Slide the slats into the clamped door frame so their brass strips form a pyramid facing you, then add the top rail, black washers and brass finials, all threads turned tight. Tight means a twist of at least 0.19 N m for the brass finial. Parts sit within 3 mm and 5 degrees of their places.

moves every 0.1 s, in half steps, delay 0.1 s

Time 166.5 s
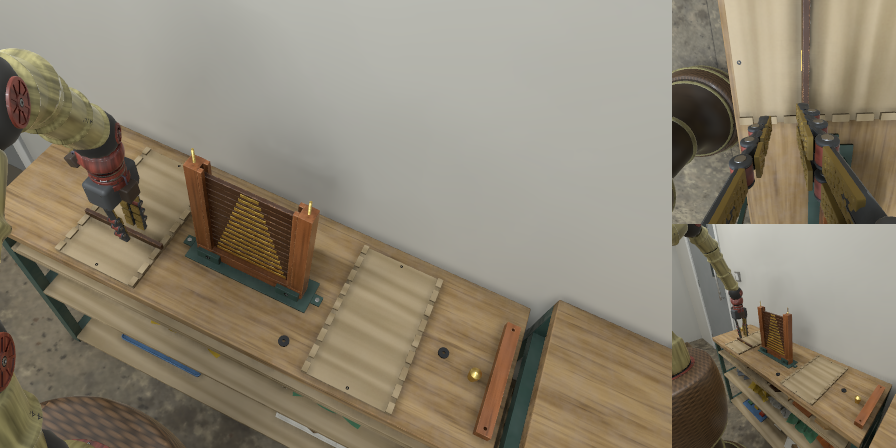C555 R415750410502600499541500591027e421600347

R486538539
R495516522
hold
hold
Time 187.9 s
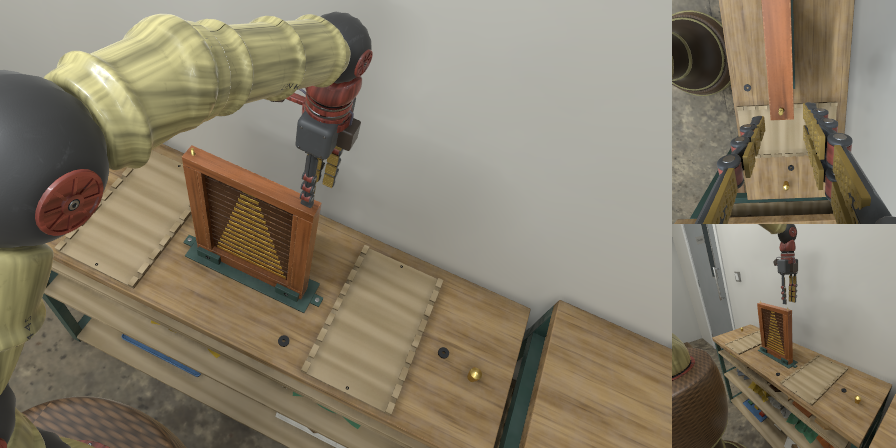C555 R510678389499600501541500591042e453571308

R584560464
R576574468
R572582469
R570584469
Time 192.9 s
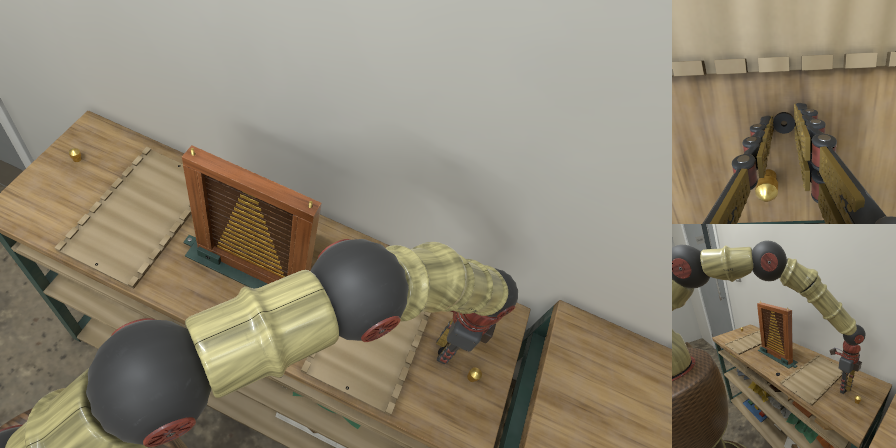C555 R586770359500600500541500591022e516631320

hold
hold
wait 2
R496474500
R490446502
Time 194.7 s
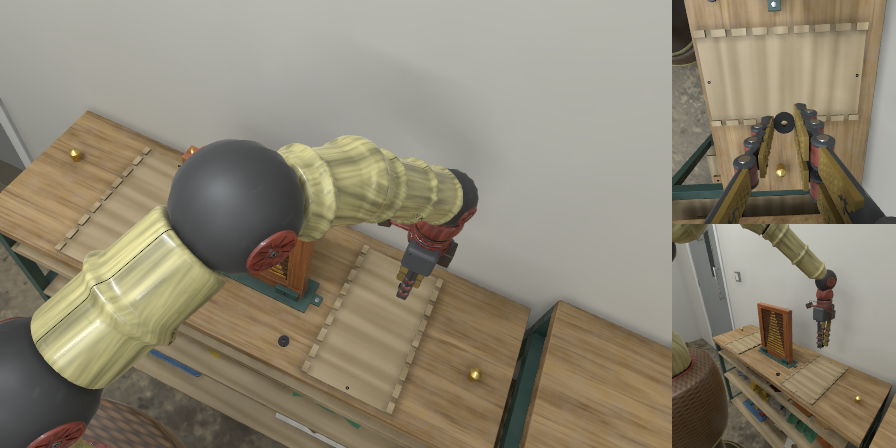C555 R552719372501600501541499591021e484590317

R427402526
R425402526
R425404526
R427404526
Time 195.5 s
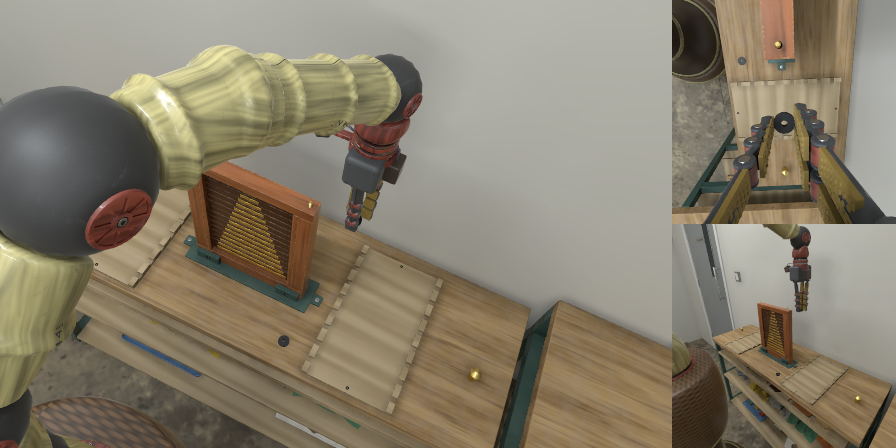C555 R523682383501600501541499591021e459572308

R429496527
R457514516
R482514505
hold
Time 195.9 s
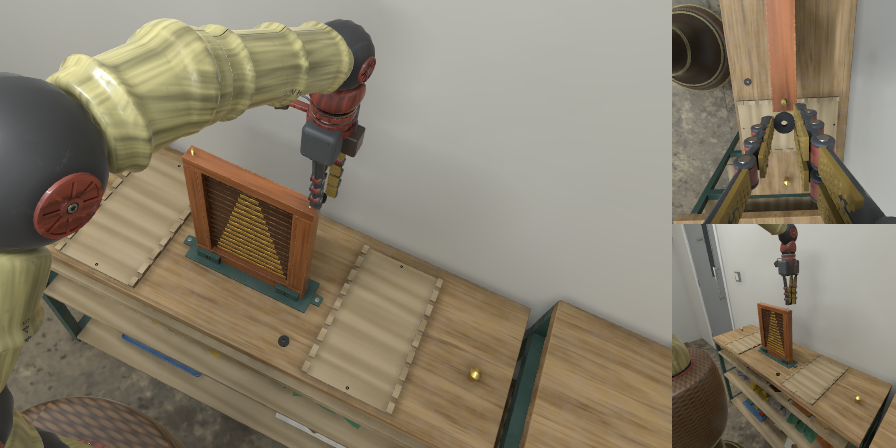C555 R509679389501600500541500591021e453571308

hold
hold
hold
R500498498
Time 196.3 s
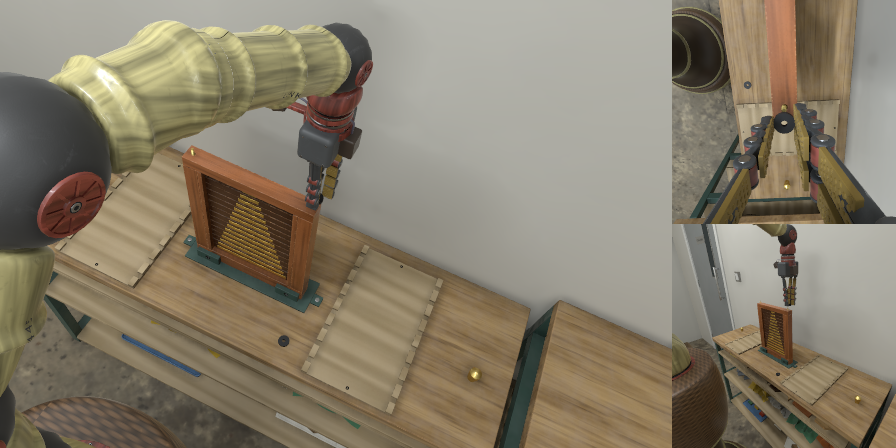C555 R508680389500600501541500591021e453571308

R502500498
R502498496
hold
R500496496
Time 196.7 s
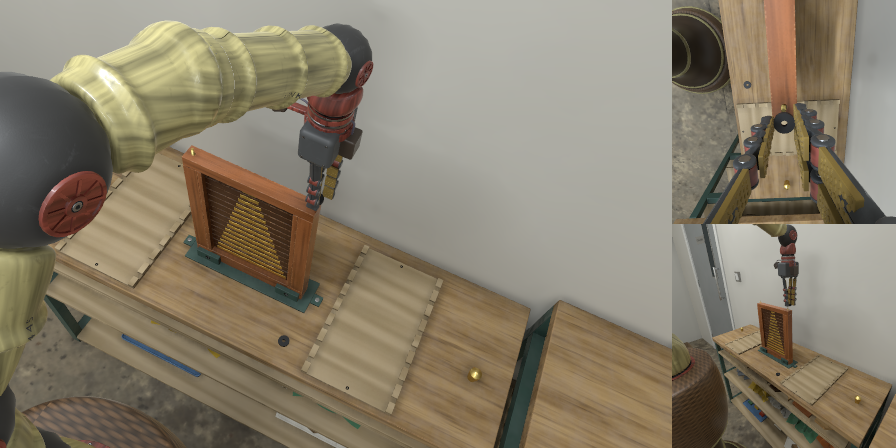C555 R509680389500600500541500591021e453571308

hold
hold
R498500500
R494502502
R492504502
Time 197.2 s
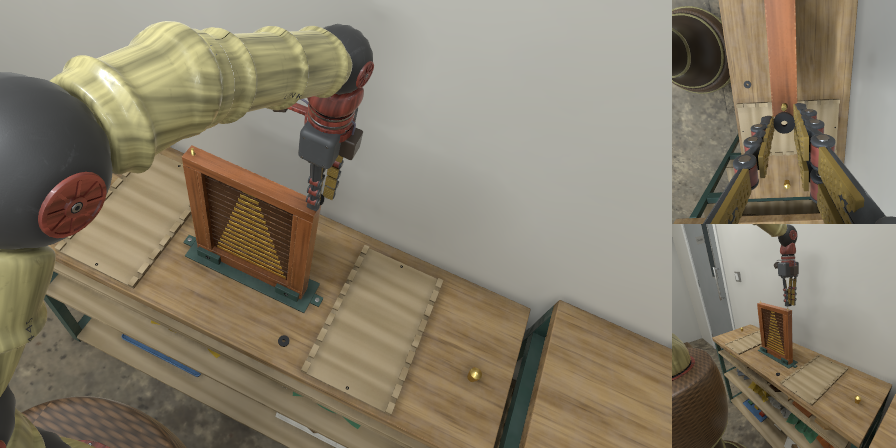C555 R509680389500600500541500591021e453571308

R490504502
R490504502
R492504502
R494504500
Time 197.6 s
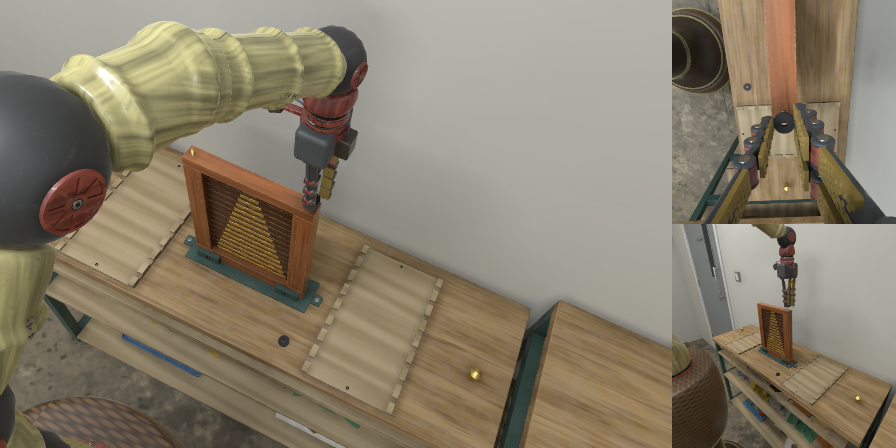C555 R507682389500600500541500591021e453571309

R498504500
R500504498
R500506498
R500508498
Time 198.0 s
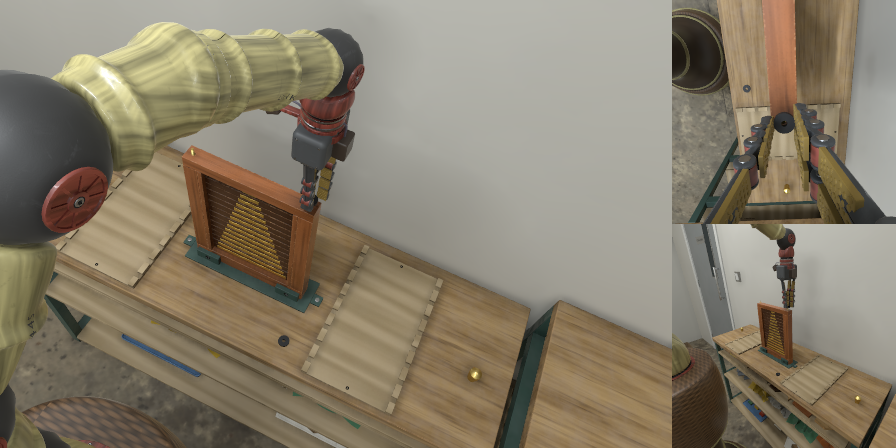C555 R506683390500600500541500591021e453572309

R500496498
R500492498
hold
hold
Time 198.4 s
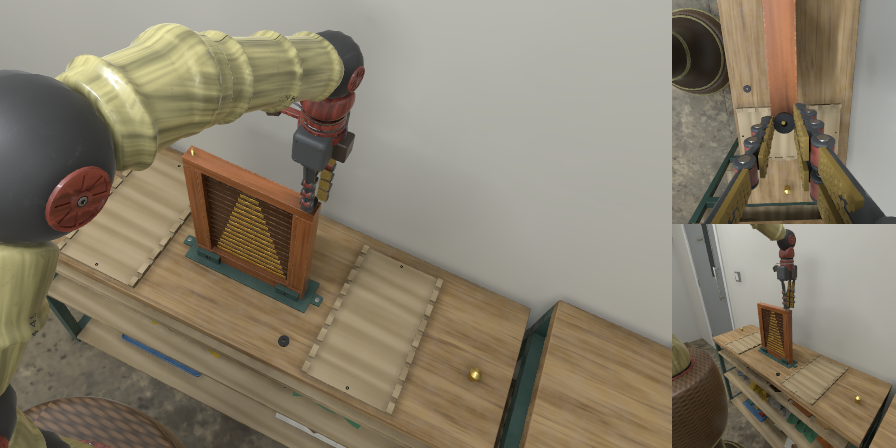C555 R506684390500600500541500591021e453572309

hold
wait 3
R500494498
R498492498
R498494496
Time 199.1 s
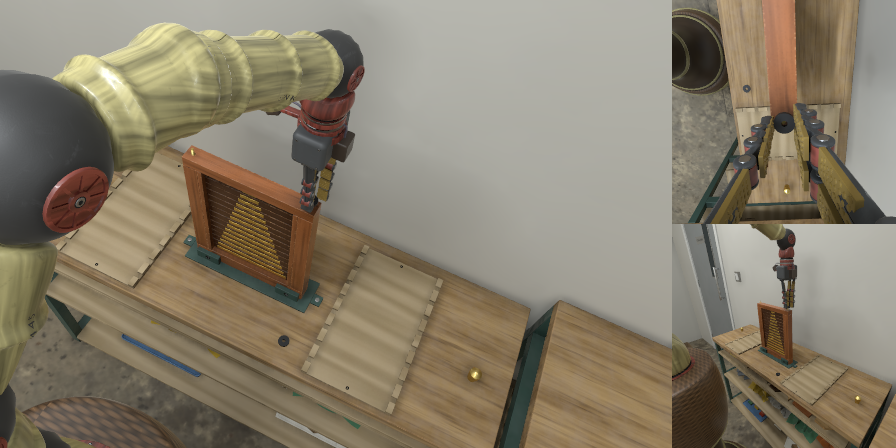C555 R507683390500600500541500591021e453571309

R498500496
R500504496
R500508498
R500508498
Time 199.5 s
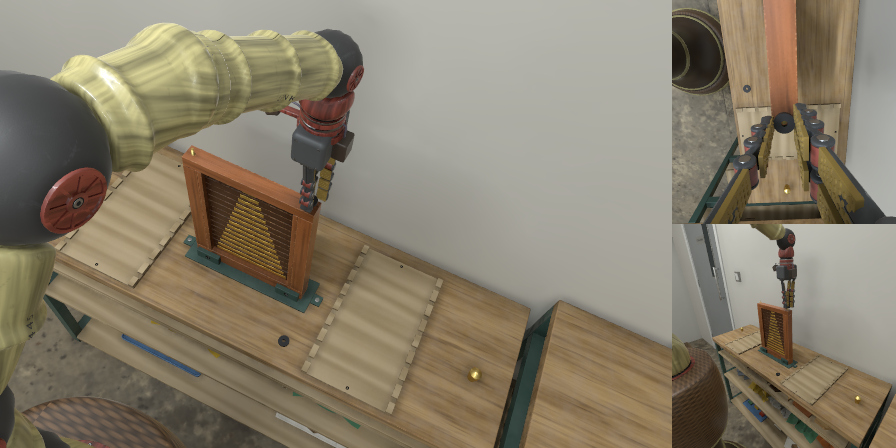C555 R506683390500600500541500591021e453571309

R500508498
R500506498
R500506498
R498506498
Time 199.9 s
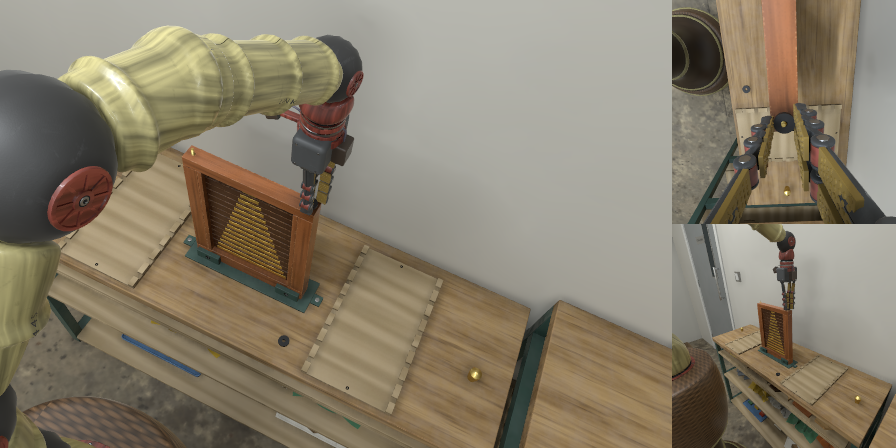C555 R506686390500600500541500591021e454572310

hold
hold
hold
R500498498500500500514
hold
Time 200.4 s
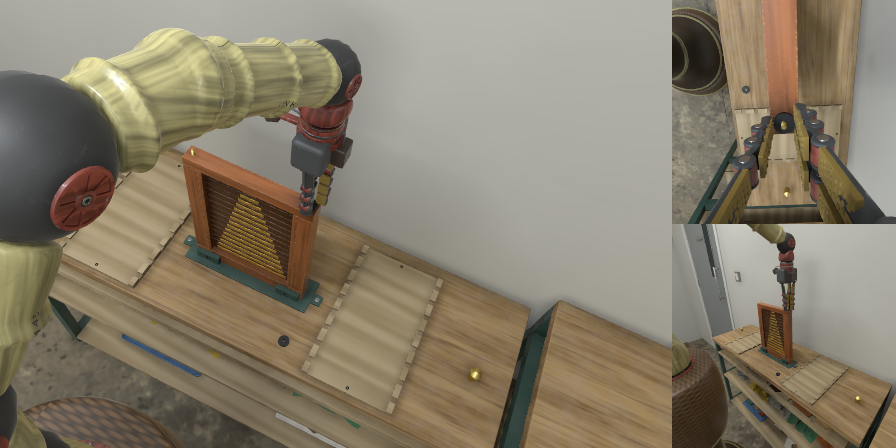C555 R506687390500600500541500591021e454572310

hold
hold
hold
hold
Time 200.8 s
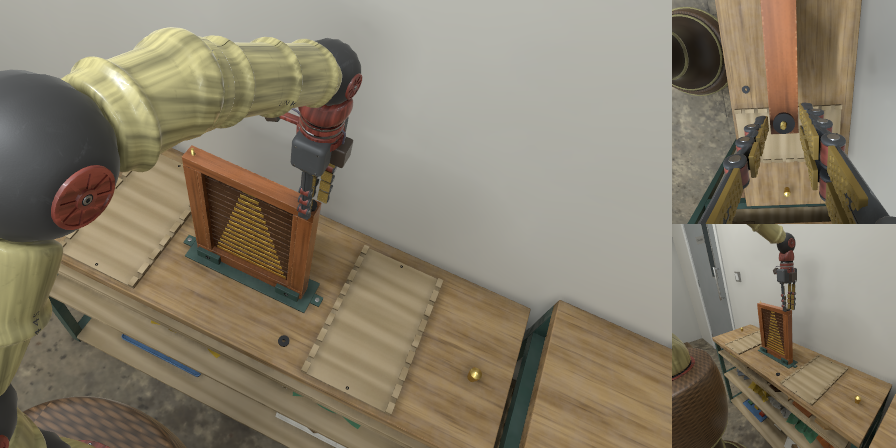C555 R506687390500600500541500591036e454572310

R500484496500500500506
R498464494
R495444476
R489438447
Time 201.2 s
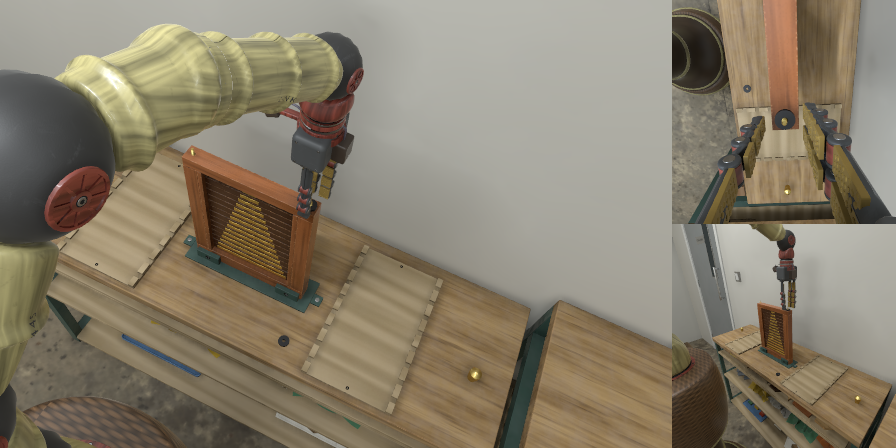C555 R506683389500600500541500591042e453572309

R484464425
R484508421
R487558437
R492590462
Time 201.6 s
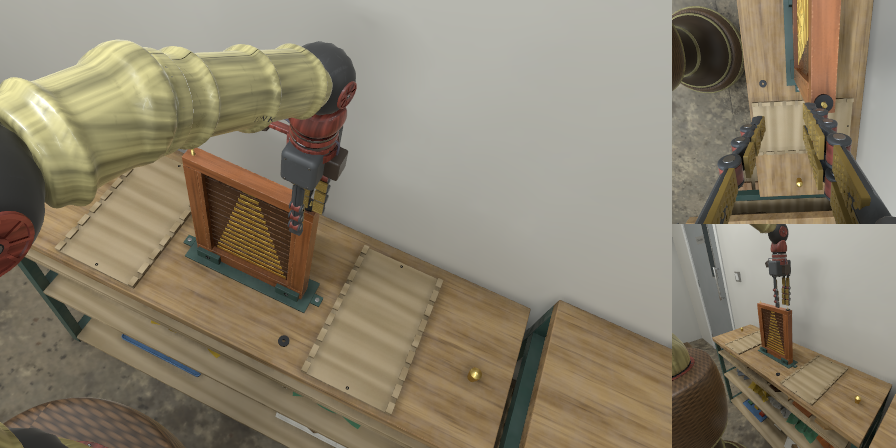C555 R503679375500600501541499591042e447567298

R495606478
R497608482
R495604480
R495604478
